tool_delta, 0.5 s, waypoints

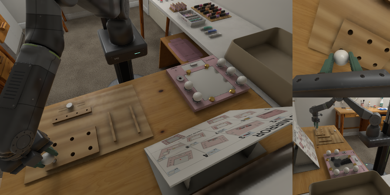R -350 491 109, 0 100 0, 64 0 77, 38. Base. Camera 553, -2 81 59, 100 3 0

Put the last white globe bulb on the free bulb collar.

R485571449500500460495 B500500500
